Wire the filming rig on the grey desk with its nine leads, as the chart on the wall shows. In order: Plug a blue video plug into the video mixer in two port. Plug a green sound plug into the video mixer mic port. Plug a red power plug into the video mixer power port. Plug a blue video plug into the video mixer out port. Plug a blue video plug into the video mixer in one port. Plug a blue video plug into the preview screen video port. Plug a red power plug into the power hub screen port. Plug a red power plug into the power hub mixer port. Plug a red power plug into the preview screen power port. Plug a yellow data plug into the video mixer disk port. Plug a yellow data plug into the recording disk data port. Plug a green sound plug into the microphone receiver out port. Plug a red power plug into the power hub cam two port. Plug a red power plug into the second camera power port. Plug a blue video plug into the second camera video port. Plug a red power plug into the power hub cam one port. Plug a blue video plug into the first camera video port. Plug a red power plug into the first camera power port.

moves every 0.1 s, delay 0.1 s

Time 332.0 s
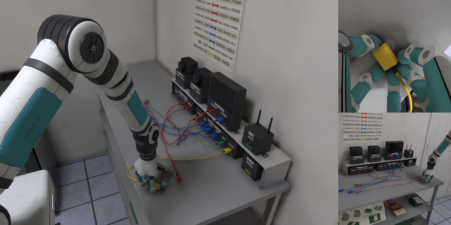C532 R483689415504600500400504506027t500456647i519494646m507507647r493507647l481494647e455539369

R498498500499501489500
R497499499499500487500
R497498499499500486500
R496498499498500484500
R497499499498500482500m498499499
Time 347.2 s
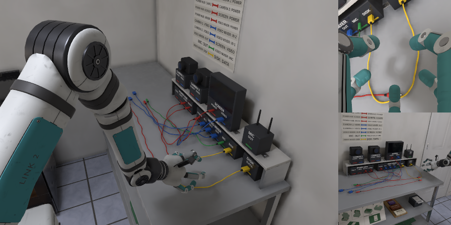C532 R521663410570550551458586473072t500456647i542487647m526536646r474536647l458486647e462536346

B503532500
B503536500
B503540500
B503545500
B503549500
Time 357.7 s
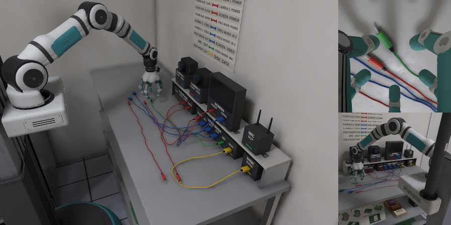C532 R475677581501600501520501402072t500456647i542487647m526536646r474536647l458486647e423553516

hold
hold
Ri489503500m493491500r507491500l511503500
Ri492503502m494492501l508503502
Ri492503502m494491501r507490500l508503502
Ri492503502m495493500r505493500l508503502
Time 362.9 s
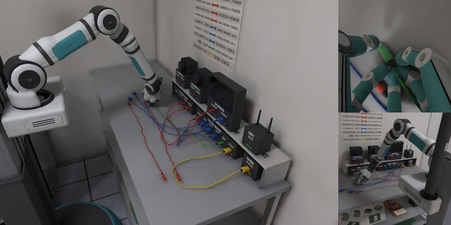C532 R474688581489576565512566425026t500456647i516495647m506507647r494507647l485495647e437555505

hold
hold
hold
hold
Ri491503498l509503498
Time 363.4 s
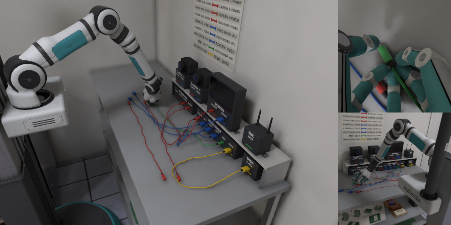C532 R474688581489575565512566426026t500456647i516495647m507507648r493507647l485495647e437555505

hold
Ri490504498l510504497
Ri493503498
hold
Ri495503497
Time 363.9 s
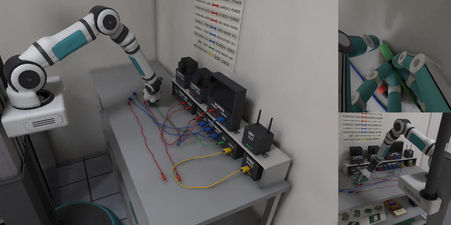C532 R474688581489575565512566426028t500456647i509496647m506508648r493508648l491496647e437555505

hold
hold
Rl509505495
Rl514507492
Ri494503497l514508491
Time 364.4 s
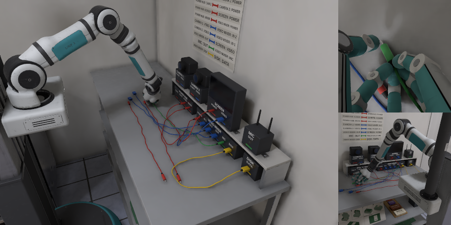C532 R474688581489575565512566426028t500456647i510496647m506508648r493508648l491496647e437555505

Ri489505493l515509489
Ri484507489l515509488
R500498498l513507491
R500496498501501500500i483506489m498497498l513506491
R499493498501502500500i483504489m497494497l515505490
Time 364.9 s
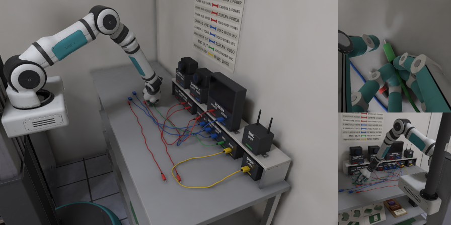C532 R474687581489575565512566426029t500456647i509499646m506510648r494510648l492498646e437555504

R499489497501503500500i483503489m496491495l517505489
R500482495501506500500i482502489m496488493l517504489
R499476491501509500500i482501488m498493496l517504488
R494469487501512500500m497493496l517503489
R489468484500514500500
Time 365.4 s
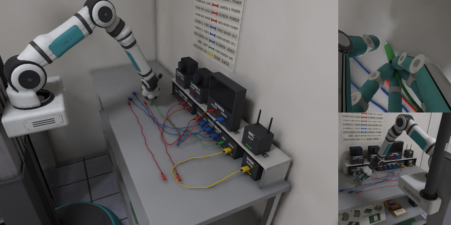C532 R474679578497574567503567426028t500456647i508497646m506508648r494510649l492497646e434548502

R491480488500509500500
Ri494504496m498499499l507503495
R500500500i491507494l510504493
R500499500i488508492l512505491
Ri487508491l515505489
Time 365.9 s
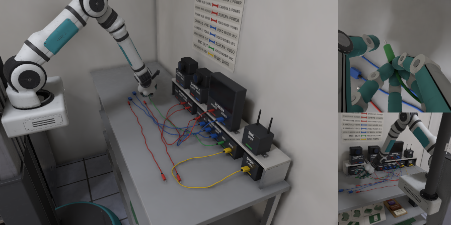C532 R472672574504574567495567426029t500456647i508498646m506509648r494510649l492498646e428538499

R499498498500500500500i486507490m497495497r502495497l517504488
Ri485505490m495493496r504492496l517503489
R500497493500501500500
R503493475501505502500
R506488458501509503500
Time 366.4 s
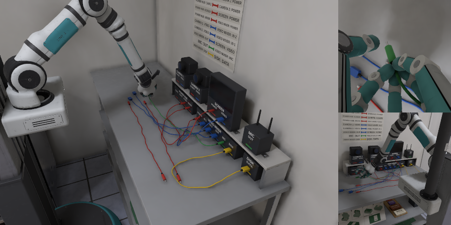C532 R472671572505574567494567426028t500456647i508498646m506508648r494509648l492498646e428537498

R508487452501510503500
R509488452501510502500
R509489453502510502500
R510489454502511502500
R511490453501512501500
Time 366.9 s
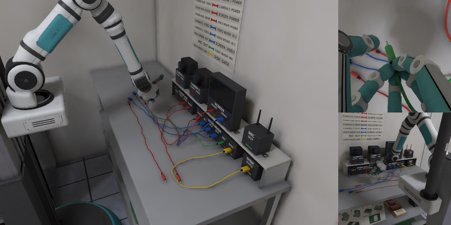C532 R478665547514573567476569431028t500456647i508498646m506508648r494509648l492498646e429529484

R511490453501512501500
R511490453502511500500
R512490453502512500500
R513491454502512500500
R514491454502512499500
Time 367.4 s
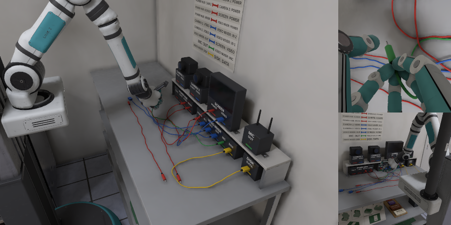C532 R486660521529570565461570441028t500456647i508498646m506508648r494509648l492498646e428523470

R514492454502512498500
R514492454501512498500
R514492454501513498500
R515492455502513497500
R516493455502512497500
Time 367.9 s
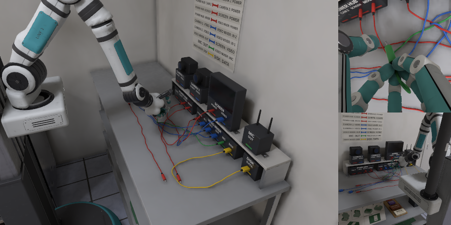C532 R496655496546567559451574454028t500456647i508498646m506508648r494509648l492498646e427520458

R516494455501511497500
R517494456501511496500
R518494456501511496500
R518495456500511496500
R518496456500511495500
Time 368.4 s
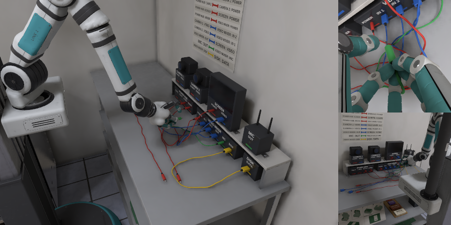C532 R507652472561562549447578468028t500456647i508498646m506508648r494509648l492498646e427521447

R519496456500510495500
R521496457500509495500
R521498457500509494500
R522499458499509494500
R524500459499508495500
